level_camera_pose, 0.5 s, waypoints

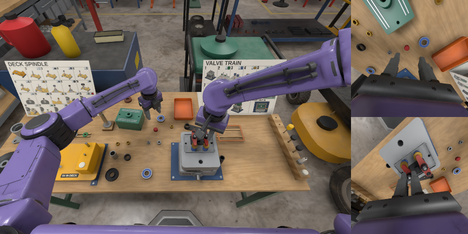R 116 498 288, 0 100 0, -92 0 40, 13. L -107 583 456, 0 100 0, 75 0 66, 50. Base. Camera 715, 0 80 60, 100 0 0
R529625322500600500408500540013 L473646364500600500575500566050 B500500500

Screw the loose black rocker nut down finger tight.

R529625322500600500408500538024
